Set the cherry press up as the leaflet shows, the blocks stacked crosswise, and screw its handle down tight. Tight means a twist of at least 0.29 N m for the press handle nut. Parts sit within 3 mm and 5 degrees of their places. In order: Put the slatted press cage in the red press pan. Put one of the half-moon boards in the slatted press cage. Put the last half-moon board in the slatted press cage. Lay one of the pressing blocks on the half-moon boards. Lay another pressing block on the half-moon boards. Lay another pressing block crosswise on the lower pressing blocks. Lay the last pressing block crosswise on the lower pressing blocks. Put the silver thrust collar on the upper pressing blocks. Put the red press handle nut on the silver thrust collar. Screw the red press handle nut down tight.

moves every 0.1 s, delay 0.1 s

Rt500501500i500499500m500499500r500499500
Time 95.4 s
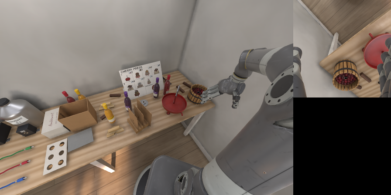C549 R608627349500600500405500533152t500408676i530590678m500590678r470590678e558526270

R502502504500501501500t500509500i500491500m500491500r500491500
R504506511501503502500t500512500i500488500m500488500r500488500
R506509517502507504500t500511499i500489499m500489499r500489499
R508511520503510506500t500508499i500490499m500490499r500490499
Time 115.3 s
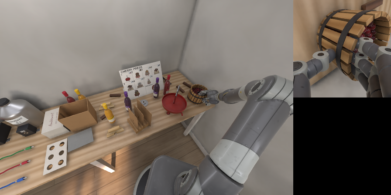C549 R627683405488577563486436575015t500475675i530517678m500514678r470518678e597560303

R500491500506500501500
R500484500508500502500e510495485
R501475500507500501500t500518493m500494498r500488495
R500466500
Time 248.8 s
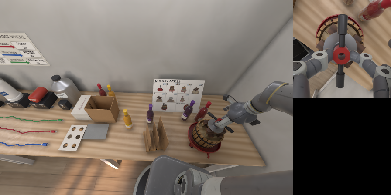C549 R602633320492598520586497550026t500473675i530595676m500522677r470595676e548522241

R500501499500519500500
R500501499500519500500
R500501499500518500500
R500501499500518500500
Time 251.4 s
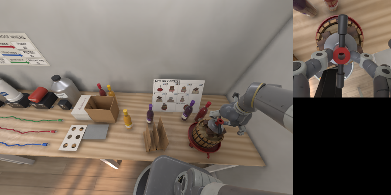C549 R601633320512598518591497458031t500471676i530595676m500525678r470596676e542522234

Rt500496500m500503500
Rt500489500i500512494m500512500r500512494
Rt500482500i500520489m500519500r500517490
Rt500476500i500520488m500525500r500516490
Rt500473500i500516489m500527500r500514490
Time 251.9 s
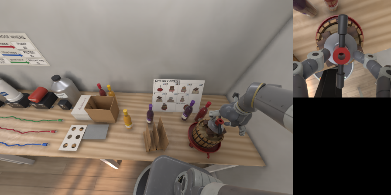C549 R601633320512598518591497458065t500455676i530612667m500543678r470610668e542522234

Rt500473500i500511491m500526500r500513490
Rt500482500i500508494r500510492
Rr500507495
hold
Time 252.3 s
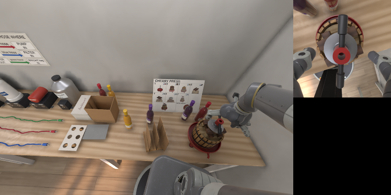C549 R601633320512598518591497458112t500431676i530623658m500567678r470622659e542522234

Ri500501499
hold
Rr500501499
hold
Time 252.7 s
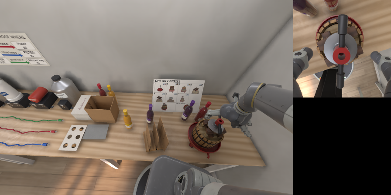C549 R601633320512598518591497458115t500429676i530625657m500568678r470623658e542522234

hold
R500500500496500503500
R500501501491499506500
R501501503488499507500
R502501503488500507500
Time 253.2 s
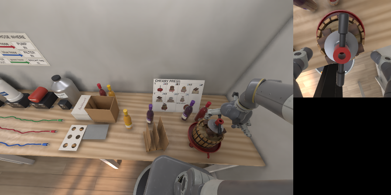C549 R601634320505600508591499459116t500429676i530625657m500568678r470623658e546522242

R514501506492499505500
R530503510496497502500
R540503513499496501500
R543501514500495500500
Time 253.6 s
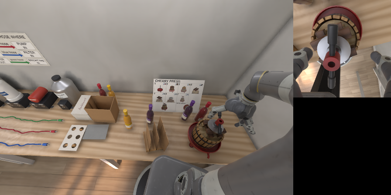C549 R612634323500600500593500463116t500429676i530625657m500568678r470623658e553523257

R542500503501495499500
R540500489501495499500
R532500473501495499500
R518500464500494499500
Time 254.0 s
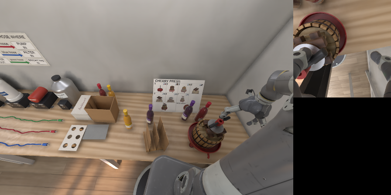C549 R629635320500600500596500470117t500428676i530625657m500568678r470623658e559525263

R499500462500494499500
R482500465500494500500t500502500
R469500475500495500500
R460500490499495500500
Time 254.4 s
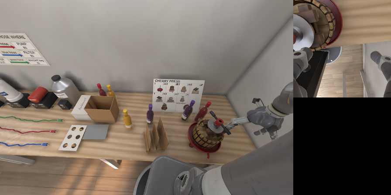C549 R623635305500600501598500479115t500430676i530625657m500568678r470623658e552522251

R458501509499494500500
R463501525499494500500t500499500
R476501538499494501500t500498500
R491501545500494501500
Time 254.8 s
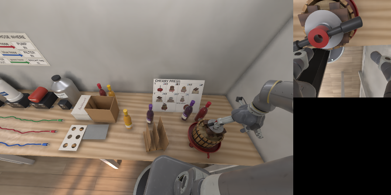C549 R608635315501600500599499488115t500430676i530625657m500568678r470623658e549522249

R509501545500495501500t500498500
R523501539500495500500t500498499
R535500526501494500500
R542500511501494500500
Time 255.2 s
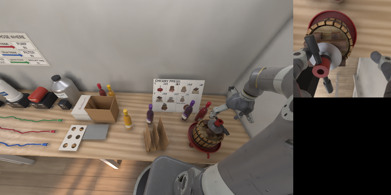C549 R617635331500600499600500497118t500427675i530625657m500568678r470623658e557524264

R541500491501495500500
R535500476501495500500
R520500466501495499500t500502501
R504500461501495499500t500503501
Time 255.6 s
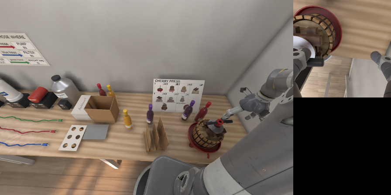C549 R631636323500600500600500505118t500427675i530625657m500568678r470623658e561525266

R485500464500494499500
R470500471500494500500
R461501487500494500500
R457501503499494500500
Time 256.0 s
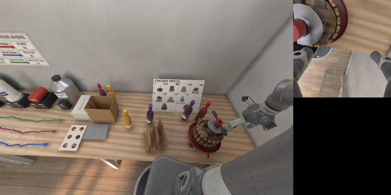C549 R620636311500600501599499514115t500430676i530625657m500568678r470623658e553522253

R461501521499494500500
R469500535499495501500
R486500543499495501500t500498500
R502501547500494501500
